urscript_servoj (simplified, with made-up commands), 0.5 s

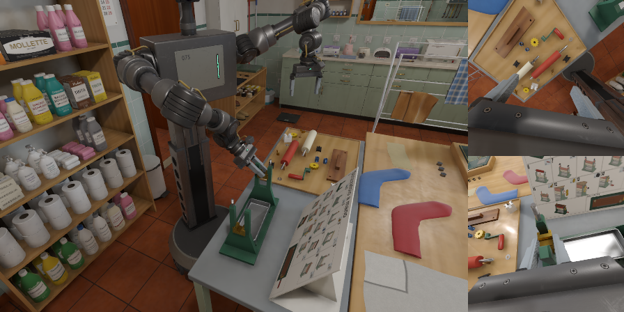R joints 87 -1 -128 114 -35 -65 -26, 476 51 1012, 65 41 -64, 53 -85 0, 27. L joints 143 62 -127 140 -80 23 -45, 349 388 1231, 0 0 -100, -45 -89 0, 104. Torso joints 902. Base. Camera 1070 -481 1614, -69 46 -55, 57 82 -3
right: servoj([1.5217, -0.0201, -2.2302, 1.9890, -0.6047, -1.1334, -0.4621])
right: rq_move(191)
left: servoj([2.4920, 1.0804, -2.2211, 2.4359, -1.3954, 0.3983, -0.7825])
left: rq_move(15)
set_torso([0.902])
set_base([0.000, 0.000, 0.0000])

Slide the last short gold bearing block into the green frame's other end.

right: servoj([1.4311, -0.0248, -2.3743, 1.8846, -0.2345, -1.1476, -0.7514])
right: rq_move(198)
left: servoj([2.4936, 1.0820, -2.2214, 2.4364, -1.3969, 0.3986, -0.7839])
set_base([0.000, 0.000, -0.0004])
